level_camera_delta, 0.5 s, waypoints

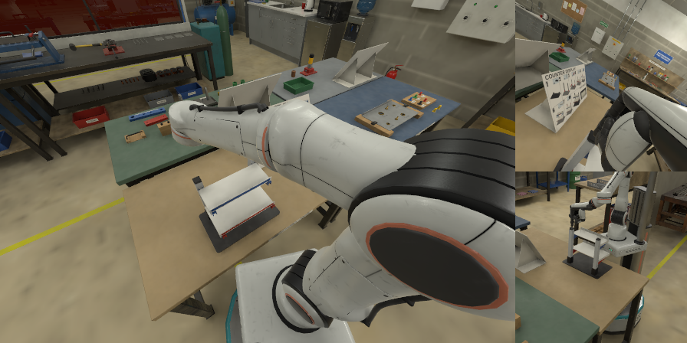R -24 450 493, 10 97 24, 81 -22 54, 0, tips 31 63 114, 25 67 176, 9 62 105, -14 57 94, -31 55 86. Base. Head -11 49. Camera 756, 0 76 65, 100 0 0

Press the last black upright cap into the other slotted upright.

R498511500t499500500i500503500m500500500r500500500l500500499 B500500500
